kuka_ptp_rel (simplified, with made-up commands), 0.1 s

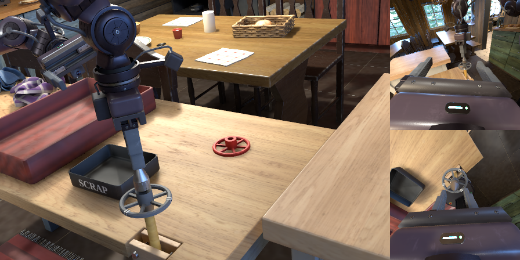R joints -34 140 44 129 -61 28 -165, 384 -187 985, 0 0 -100, -45 -89 0, 42. L joints 42 56 -40 108 -45 45 -140, 452 48 1073, -10 -99 -7, -96 12 -25, 110. Torso joints 683. Base. Camera 61 -752 1332, 56 70 -44, 73 -67 -13

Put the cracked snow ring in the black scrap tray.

R: PTP_REL {A1 -0.51, A2 -0.01, A3 -0.05, A4 0.02, A5 0.14, A6 -0.53, A7 2.04}
